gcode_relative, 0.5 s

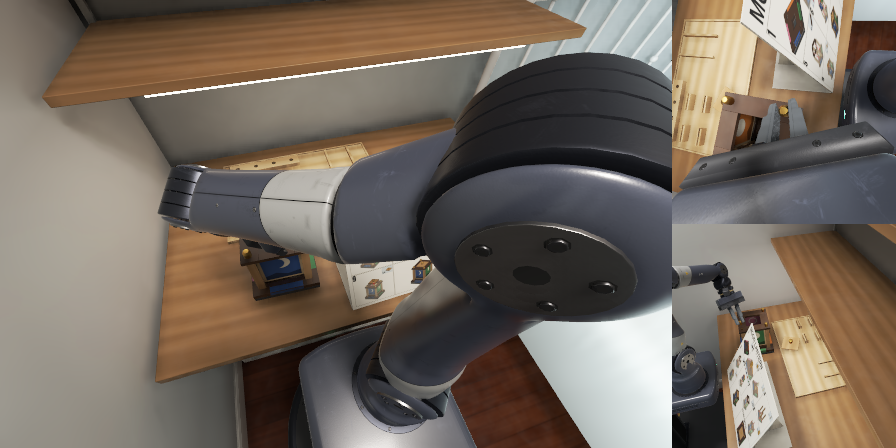R 328 114 219, 22 -53 -82, -92 -39 0, 15. Base. Camera 11 133 655, 58 -17 -80, -28 -96 0

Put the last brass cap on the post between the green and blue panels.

G91 G1 X2.3 Y-1.6 Z-19.8 A0.0 B0.0 C0.0 S0.0
